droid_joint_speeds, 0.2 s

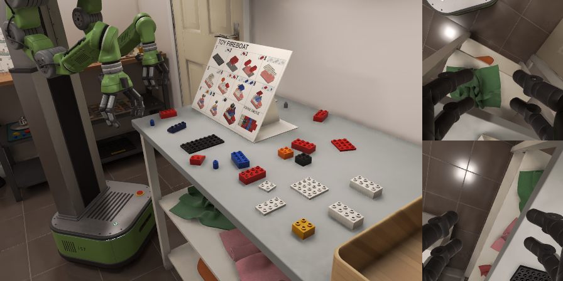R joints 17 -32 77 70 126 140 40, 432 -309 91, 8 -3 -100, 36 93 0, 76, tips 18 -46 146, 18 46 146, -18 46 146, -18 -46 146. L joints -19 -38 56 101 117 150 32, 358 103 76, 10 -2 -99, 26 97 1, 43, tips 18 30 147, 18 -29 146, -18 -29 146, -18 29 146. Torso joints 701. Base. Camera 994 -1160 469, -28 85 -44, 96 28 -7

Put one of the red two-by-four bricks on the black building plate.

[0.00, 0.00, 0.00, 0.00, 0.00, 0.00, 0.00, 0.40, 0.000, 0.000, 0.000, 0.000, 0.000, 0.000, 0.000, 0.000, 0.000, 0.000, 0.000, 0.000, 0.00, 0.00, 0.00, 0.00, 0.00, 0.00, 0.00, 0.66, 0.000, 0.000, 0.000, 0.000, 0.000, 0.000, 0.000, 0.000, 0.000, 0.000, 0.000, 0.000, 0.000, 0.182, 0.236, -0.23]
